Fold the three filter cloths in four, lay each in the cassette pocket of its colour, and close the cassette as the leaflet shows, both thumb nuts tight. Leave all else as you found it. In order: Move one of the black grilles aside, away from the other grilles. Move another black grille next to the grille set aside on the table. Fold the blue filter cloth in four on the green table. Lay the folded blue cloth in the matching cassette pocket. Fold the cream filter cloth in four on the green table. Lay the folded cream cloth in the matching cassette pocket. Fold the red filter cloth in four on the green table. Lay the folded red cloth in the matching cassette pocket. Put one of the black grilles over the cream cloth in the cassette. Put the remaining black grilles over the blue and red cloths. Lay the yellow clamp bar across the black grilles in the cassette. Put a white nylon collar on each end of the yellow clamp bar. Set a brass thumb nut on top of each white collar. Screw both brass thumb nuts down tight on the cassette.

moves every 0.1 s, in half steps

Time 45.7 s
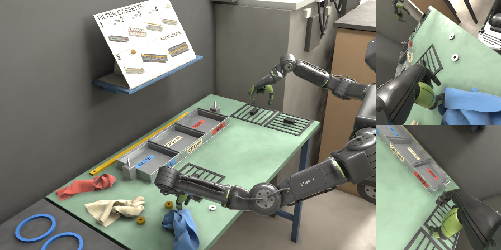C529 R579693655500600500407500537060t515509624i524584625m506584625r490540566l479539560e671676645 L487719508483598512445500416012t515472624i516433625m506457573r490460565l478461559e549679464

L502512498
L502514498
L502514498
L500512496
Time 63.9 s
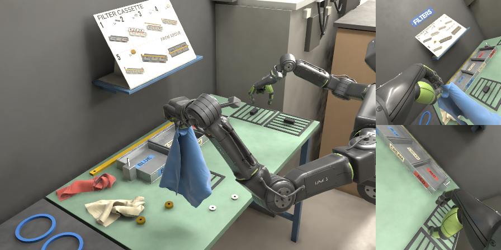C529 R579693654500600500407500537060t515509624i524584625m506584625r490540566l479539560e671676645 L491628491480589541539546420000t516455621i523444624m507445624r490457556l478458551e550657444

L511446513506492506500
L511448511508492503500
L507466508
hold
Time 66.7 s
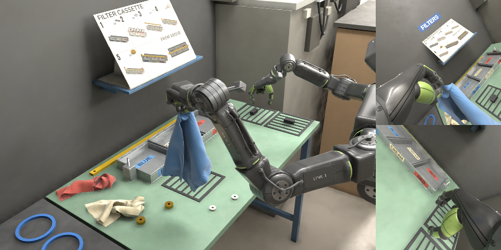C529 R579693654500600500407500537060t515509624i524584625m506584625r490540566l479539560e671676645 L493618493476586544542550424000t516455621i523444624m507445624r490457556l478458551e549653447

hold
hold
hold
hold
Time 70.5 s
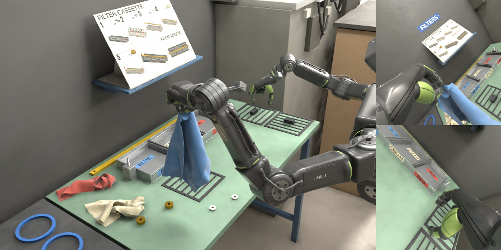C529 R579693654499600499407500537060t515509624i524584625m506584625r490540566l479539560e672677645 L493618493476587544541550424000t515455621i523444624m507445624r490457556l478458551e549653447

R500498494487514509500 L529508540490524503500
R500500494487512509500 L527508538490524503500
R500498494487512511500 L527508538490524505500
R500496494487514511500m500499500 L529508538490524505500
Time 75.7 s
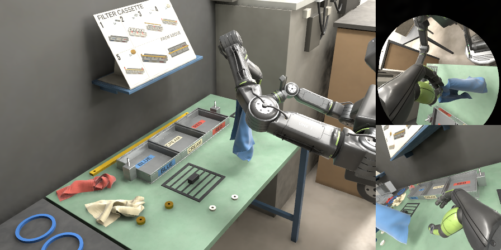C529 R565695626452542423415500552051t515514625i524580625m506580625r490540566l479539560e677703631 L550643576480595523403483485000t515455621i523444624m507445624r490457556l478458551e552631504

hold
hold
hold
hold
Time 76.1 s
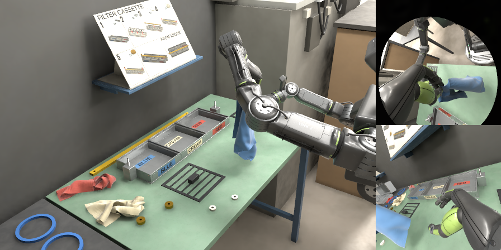C529 R565695626452542423415500552051t515514625i524580625m506580625r490540566l479539560e677703631 L550643576480595523403483485000t515455621i523444624m507445624r490457556l478458551e552631504

hold
hold
hold
hold
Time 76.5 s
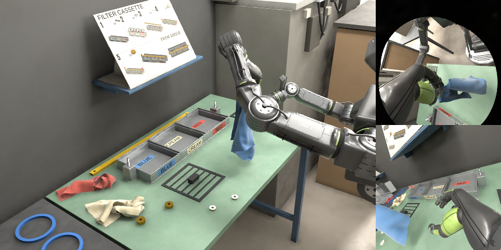C529 R565695626452542423415500552051t515514625i524580625m506580625r490540566l479539560e677703631 L550643576480595523403483485000t515455621i523444624m507445624r490457556l478458551e552631504

hold
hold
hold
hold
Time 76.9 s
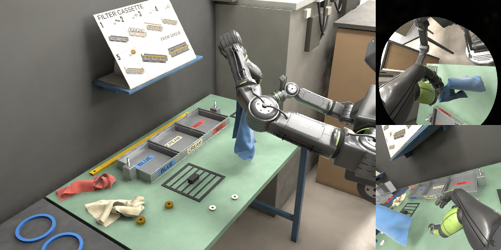C529 R565695626452542423415500552051t515514625i524580625m506580625r490540566l479539560e677703631 L550643576480595523403483485000t515455621i523444624m507445624r490457556l478458551e552631504

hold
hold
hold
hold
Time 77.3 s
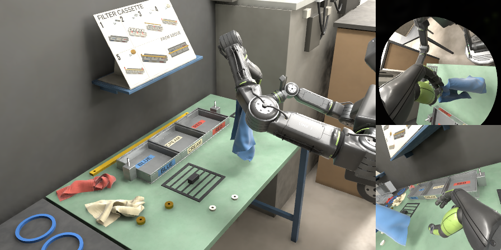C529 R565695626452542423415500552051t515514625i524580625m506580625r490540566l479539560e677703631 L550643576480595523403483485000t515455621i523444624m507445624r490457556l478458551e552631504

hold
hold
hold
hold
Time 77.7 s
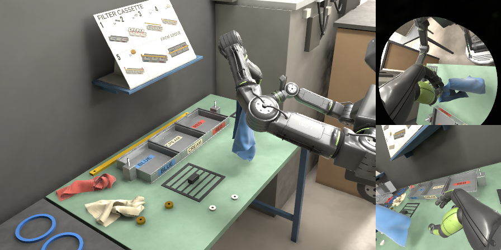C529 R565695626452542423415500552051t515514625i524580625m506580625r490540566l479539560e677703631 L550643576480595523403483485000t515455621i523444624m507445624r490457556l478458551e552631504

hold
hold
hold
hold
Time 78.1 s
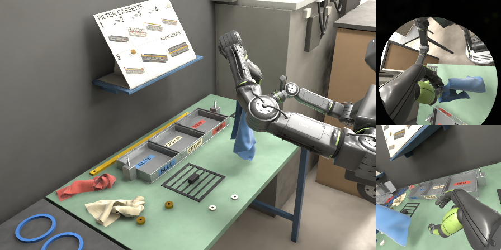C529 R565695626452542423415500552051t515514625i524580625m506580625r490540566l479539560e677703631 L550643576480595523403483485000t515455621i523444624m507445624r490457556l478458551e552631504

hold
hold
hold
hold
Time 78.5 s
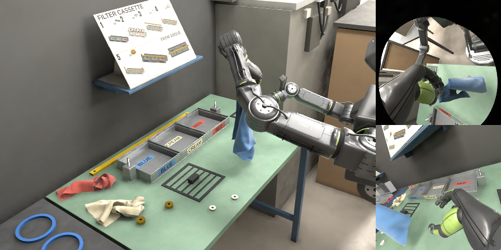C529 R565695626452542423415500552051t515514625i524580625m506580625r490540566l479539560e677703631 L550643576480595523403483485000t515455621i523444624m507445624r490457556l478458551e552631504

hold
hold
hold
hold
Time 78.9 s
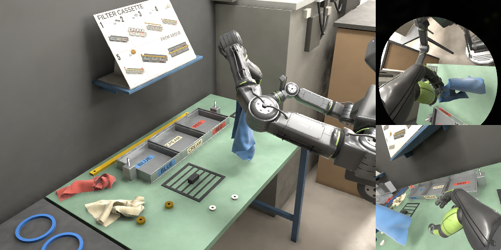C529 R565695626452542423415500552051t515514625i524580625m506580625r490540566l479539560e677703631 L550643576480595523403483485000t515455621i523444624m507445624r490457556l478458551e552631504

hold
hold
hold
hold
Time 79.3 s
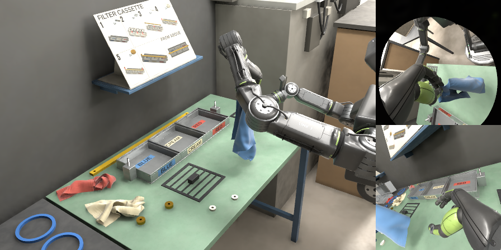C529 R565695626452542423415500552051t515514625i524580625m506580625r490540566l479539560e677703631 L550643576480595523403483485000t515455621i523444624m507445624r490457556l478458551e552631504

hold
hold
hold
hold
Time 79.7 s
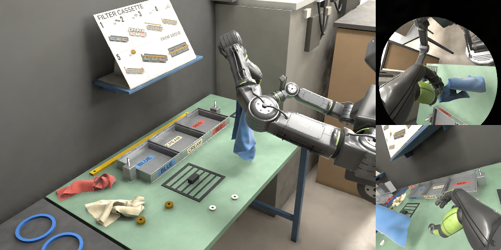C529 R565695626452542423415500552051t515514625i524580625m506580625r490540566l479539560e677703631 L550643576480595523403483485000t515455621i523444624m507445624r490457556l478458551e552631504

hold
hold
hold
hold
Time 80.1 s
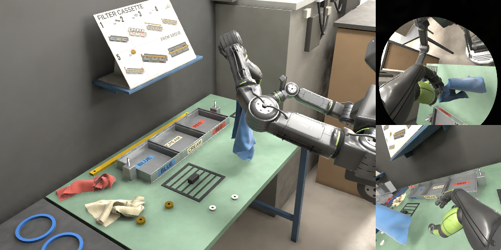C529 R565695626452542423415500552051t515514625i524580625m506580625r490540566l479539560e677703631 L550643576480595523403483485000t515455621i523444624m507445624r490457556l478458551e552631504

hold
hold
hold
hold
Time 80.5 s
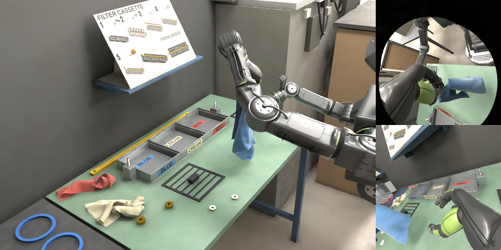C529 R565695626452542423415500552051t515514625i524580625m506580625r490540566l479539560e677703631 L550643576480595523403483485000t515455621i523444624m507445624r490457556l478458551e552631504

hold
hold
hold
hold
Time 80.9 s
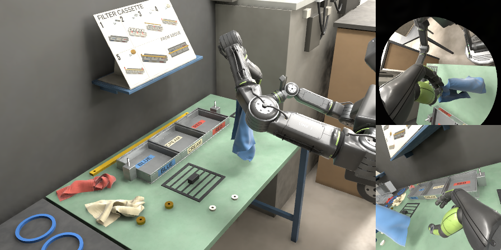C529 R565695626452542423415500552051t515514625i524580625m506580625r490540566l479539560e677703631 L550643576480595523403483485000t515455621i523444624m507445624r490457556l478458551e552631504

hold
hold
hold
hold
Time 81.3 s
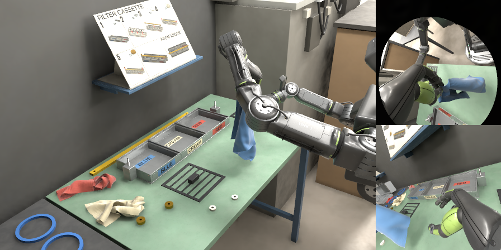C529 R565695626452542423415500552051t515514625i524580625m506580625r490540566l479539560e677703631 L550643576480595523403483485000t515455621i523444624m507445624r490457556l478458551e552631504

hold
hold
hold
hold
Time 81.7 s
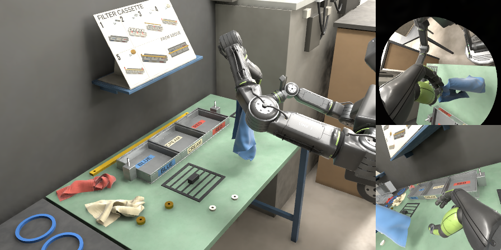C529 R565695626452542423415500552051t515514625i524580625m506580625r490540566l479539560e677703631 L550643576480595523403483485000t515455621i523444624m507445624r490457556l478458551e552631504

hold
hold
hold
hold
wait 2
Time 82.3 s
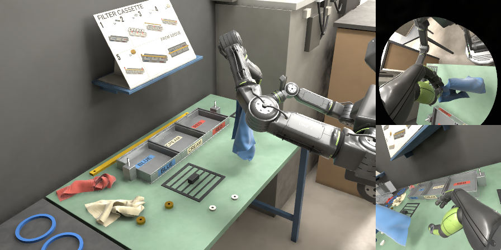C529 R565695626452542423415500552051t515514625i524580625m506580625r490540566l479539560e677703631 L550643576480595523403483485000t515455621i523444624m507445624r490457556l478458551e552631504

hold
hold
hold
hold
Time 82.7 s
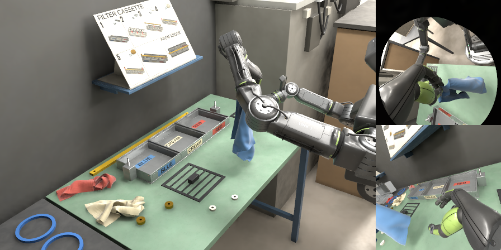C529 R565695626452542423415500552051t515514625i524580625m506580625r490540566l479539560e677703631 L550643576480595523403483485000t515455621i523444624m507445624r490457556l478458551e552631504

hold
R524488470496510502500t500502500
R546476441494518504500t500506499i500497500m500498500r500500499l500500498
R555470428492520507500t500501500i500499500m500499500r500500501l500500499
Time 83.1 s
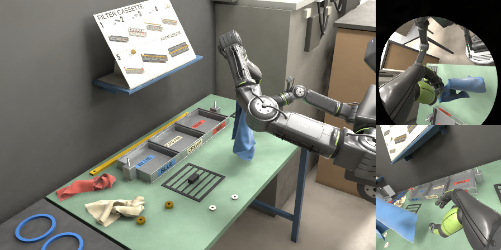C529 R571692619445539426420500560046t516518624i524578625m506579625r490540565l479539559e685704630 L550643576480595523403483485000t515455621i523444624m507445624r490457556l478458551e552631504

R553470428490520507500t500505499i500497500m500497500r500500499
R551474428490520507500t499500500i500499500m501500500r500500501l500500501
R545476429492520507500t500505500i500497500m500498500r500500499l500501500
R519486429494516504500t500501500i500497500m500496500r500500501l500500501
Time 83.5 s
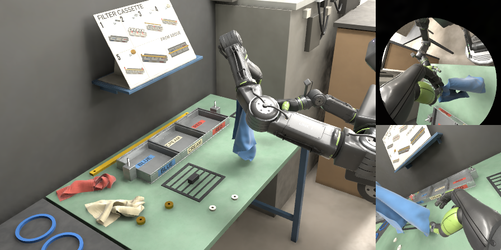C529 R581687604432531434430500571042t515520624i524576625m506577625r490540566l479539559e697709623 L550643576480595523403483485000t515455621i523444624m507445624r490457556l478458551e552631504

R491496428496510504500t500502500i500498500m500498500r500501500
R475500427496508502500t500499500i500498500m500497500r500500501
R473500428498508502500t500503500m500499500r500500499
R475500427498510502500t499500500i500498500m500498500r500499500
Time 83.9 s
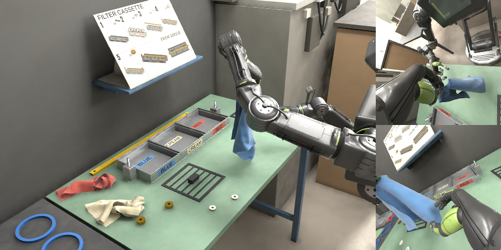C529 R575687589427528438435500576037t515522624i524574625m506574625r490540566l479539560e687721610 L550643576480595523403483485000t515455621i523444624m507445624r490457556l478458551e552631505

R477498427498510502500t500503500r500500499l500500499
R477498429498508502500t500499500i500501500m500501500r500500501l501500500
R480500433498508502500t500504500i500499500m500499500r500501499l500500499
R487500459t500499500r500500501l501500500
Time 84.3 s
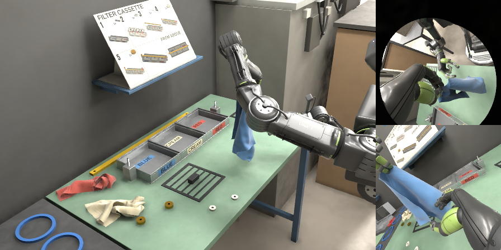C529 R570687575423526442440501580035t515523624i524573625m506573625r490540566l479539559e677729593 L550643575480595523403483485000t515455621i523444624m507445624r490457556l478458551e552631505

R497498484i500499500
Rl500500501
R502498502500500502500
hold
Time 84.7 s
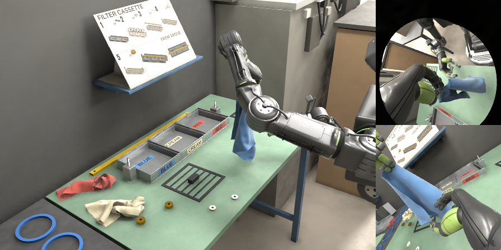C529 R570687575422526442441500580036t515522624i524572625m506572625r490540567l479539560e676730590 L550643576480595523403483485000t515455621i523444624m507445624r490457556l478458551e552631505

hold
R502498498
hold
R502498498
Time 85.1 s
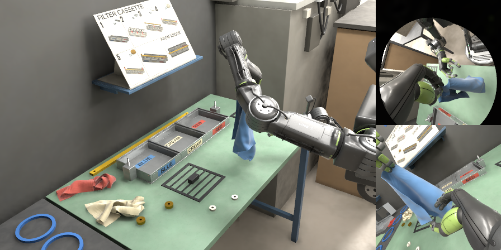C529 R570687575422525443441500580036t515521624i524572625m506572625r490540567l479539560e676730590 L550643575480595523403483485000t515455621i523444624m507445624r490457556l478458551e552631505

R502498496
hold
hold
hold
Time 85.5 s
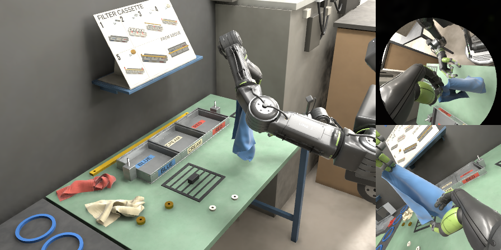C529 R570687575422525442441500580036t515521624i524572625m506572625r490540567l479539560e676730590 L550643575480595523403483485000t515455621i523444624m507445624r490457556l478458551e552631505

hold
hold
hold
hold
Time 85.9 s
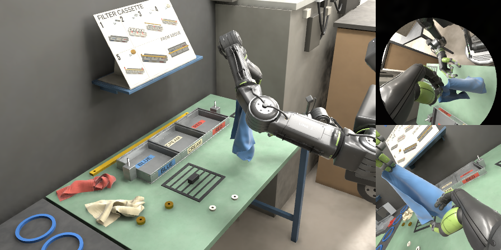C529 R570687575422525442441500580036t515521624i524572625m506572625r490540567l479539560e676730590 L550643575480595523403483485000t515455621i523444624m507445624r490457556l478458551e552631505

hold
hold
hold
hold
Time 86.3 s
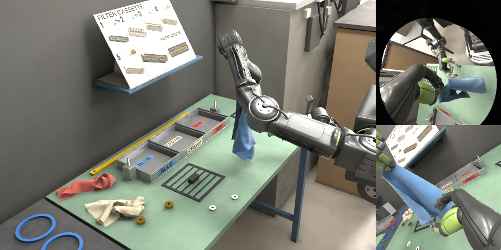C529 R570687575422525442441500580036t515521624i524572625m506572625r490540567l479539560e676730590 L550643575480595523403483485000t515455621i523444624m507445624r490457556l478458551e552631505

hold
hold
R491502491
R481506483t500501500r500500499e482498503
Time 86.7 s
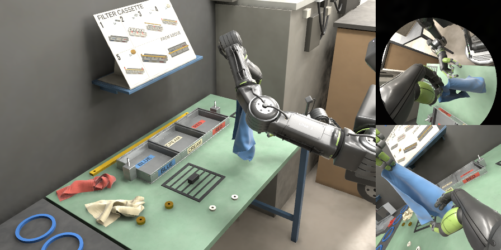C529 R569687573422525442441500580036t515521624i524572625m506572625r490540567l479539560e675730589 L550643576480595523403483485000t515455621i523444624m507445624r490457556l478458551e552631505

R477508482t500505500i500498500m500498500r500500498l500500499e481494517
R477508482t500500501i500501500m500501500r500500499e481494519
R477506482t500499500i500500501m500500501e480496507
R479508481t500498500i500500501r500500501e480496507
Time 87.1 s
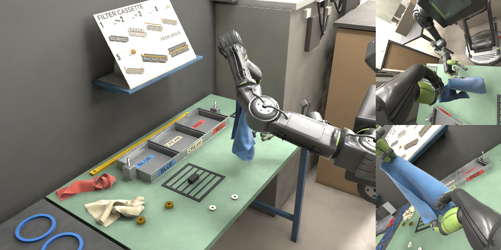C529 R563689570422525443441500580035t515522625i524572626m506573625r490540565l478539559e671729592 L550643576480595523403483485000t515455621i523444624m507445624r490457556l478458551e552631505

R479506479i500499500m500499500e481492513
R477508482e479490515
R477506482e478494507
R481506483e480496505
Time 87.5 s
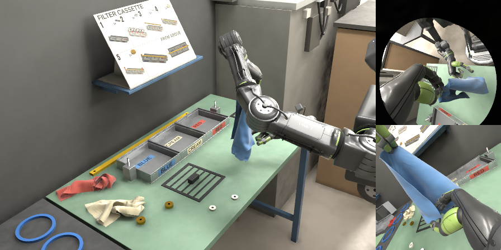C529 R558692566422525442441500580034t515522624i524571625m506571625r490540566l478539559e667727594 L550643575480595523403483485000t515455621i523444624m507445624r490457556l478458551e552631505

R489504489e486496505
Re494498502
hold
hold
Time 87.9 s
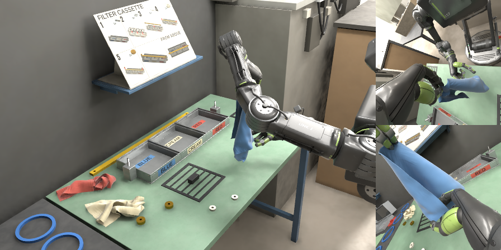C529 R557692565422525442441500580034t515522624i524571625m506571625r490540566l478539559e665727595 L550643575480595523403483485000t515455621i523444624m507445624r490457556l478458551e552631505

hold
hold
hold
hold
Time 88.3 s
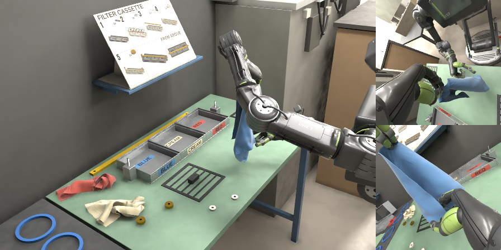C529 R557692565422525442441500580034t515522624i524571625m506571625r490540566l478539559e665727595 L550643575480595523403483485000t515455621i523444624m507445624r490457556l478458551e552631505

hold
hold
hold
hold
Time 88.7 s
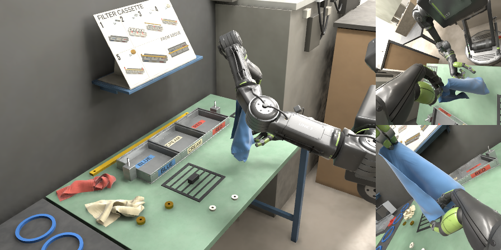C529 R557692565422525442441500580034t515522624i524571625m506571625r490540566l478539559e665727595 L550643575480595523403483485000t515455621i523444624m507445624r490457556l478458551e552631505

hold
Rt500503500i500496500m500497500
Rt500505500i500495500m500495500
Ri500495500
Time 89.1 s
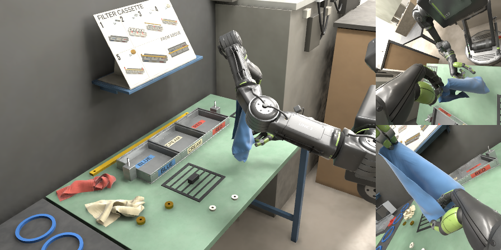C529 R557692565422525442441500580027t515526624i524567625m506568625r490540566l478539559e665727595 L550643575480595523403483485000t515455621i523444624m507445624r490457556l478458551e552631505

Rt500504500i500495500m500495500
Rt500504500i500495500m500495500
Rt500504500i500495500m500495500
Rt500504500i500494500m500495500
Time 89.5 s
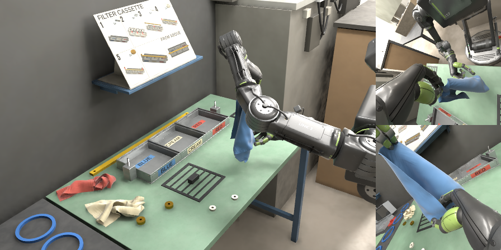C529 R557692565422525442441500580017t515530624i524562626m506562625r490540566l478539559e665727595 L550643575480595523403483485000t515455621i523444624m507445624r490457556l478458551e552631505

Rt500504500i500494500m500495500
Rt500504500i500494500m500495500
Rt500504500i500494500m500495500
Rt500504500i500494500m500495500
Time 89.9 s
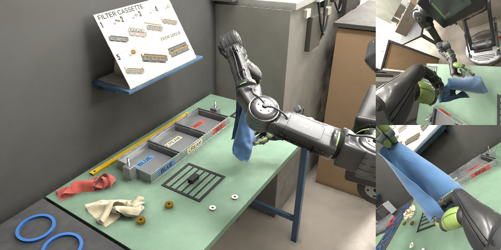C529 R557692565422525442441500580005t515535624i524554626m506556625r490540566l478539559e665727595 L550643575480595523403483485000t515455621i523444624m507445624r490457556l478458551e552631505

Rt500505500i500494499m500495500
Rt500505500i500493499m500495500
Rt500505500m500495500
Rt500506500m500494500
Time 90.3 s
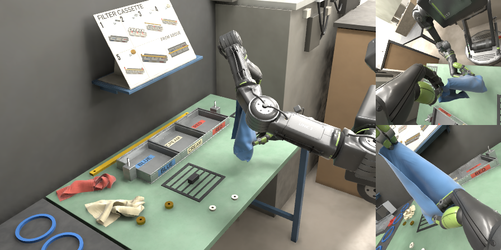C529 R557692565422525442441500580000t515537625i525550625m506551626r490540566l478539559e665727595 L550643575480595523403483485000t515455621i523444624m507445624r490457556l478458551e552631505

Rt500507499i499498500m500497499
Rt501517494i497493497m499492495r500501498l501500499
Rt502528488i495487494m498487492r500500497l501500497
Rt503533485i494485493m498484491
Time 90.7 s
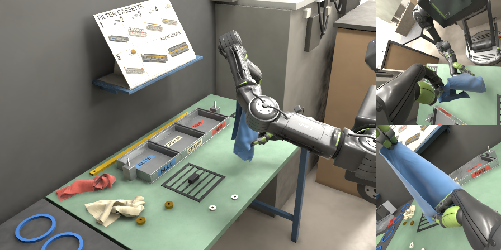C529 R557692565422525442441500580000t515538625i524547625m508550626r490540564l479539557e665727595 L550643575480595523403483485000t515455621i523444624m507445624r490457556l478458551e552631505

Rr500500497
Rt503533485i494487494r500500497l501501498
Ri493488494r500500497l501501498
Rr500500497l500501498
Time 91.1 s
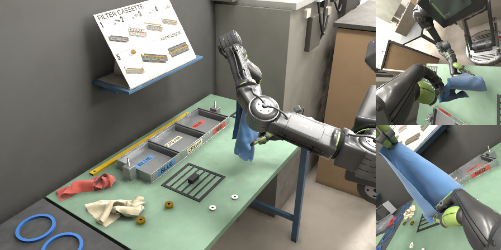C529 R557692565422525442441500580000t515540625i524548625m506549625r490540561l479540555e665727595 L550643575480595523403483485000t515455621i523444624m507445624r490457556l478458551e552631505

Rr500500497l500500498
Rl500500498
Ri495486493r500501498l500501498
hold
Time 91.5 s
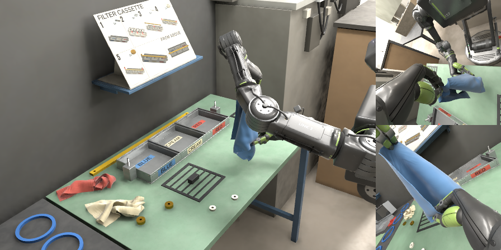C529 R557692565422525442441500580000t515540625i523548625m506549625r491540558l479541552e665727595 L550643575480595523403483485000t515455621i523444624m507445624r490457556l478458551e552631505

R504496504502498498500r499501499l500501499 L502498500498494500500
R509492513508496493500i497485493r499501499l500501499 L502496502496482496500e502484494
R512488523509496491500 L500494504494472494500
R514486527511496491500r500501499 L498492504492470495500
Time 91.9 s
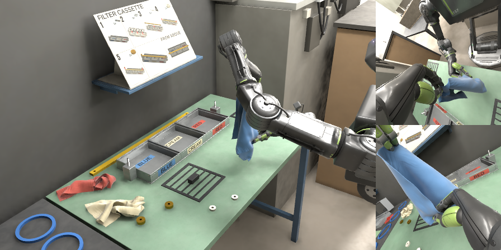C529 R558691568425532442439499579000t515540625i522549625m506548625r490541557l478542551e665725600 L550642576480597516405485472000t515455621i523444624m507445624r490457556l478458551e552629504

R516488525511494491500r500501499 L498494504492470495500
R514488525511494491500 L500494504494470494500
R514488525511496491500r500501499 L500494504494468494500m498510495e502490496
R514488523511496489500 L498494502492468495500
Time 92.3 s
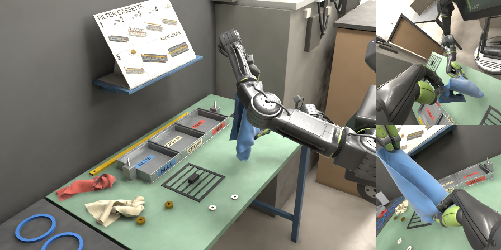C529 R561689574430542443436497576000t515540625i522549625m506548625r490542556l478542551e664720609 L549642577482598506414487451000t515455621i523444624m506445624r490457556l478458551e553627504

R514486523511494489500 L498494502492470495500
R514486525511494491500 L498496504494470494500
R514486527511494491500 L498496502494470494500
R516484527511496491500 L498498498495470492500
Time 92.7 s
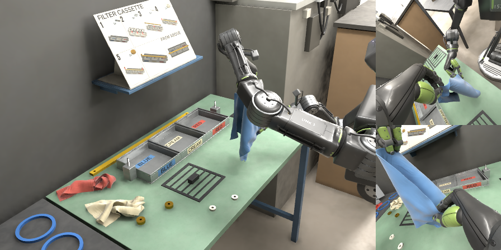C529 R564687580436552444432495573000t515540625i522549625m506548625r490543556l478542551e663714617 L549641577486599497426488434000t515455621i523444624m505445624r490457556l478458551e553626503

R516482527511496489500 L496502496497470490500
R516480527511494489500e499462542 L494504494497470490500
R514480529511494491500e501460542 L494502494495470490500
R514480529511494491500e502464536 L496502496495470490500e497498486
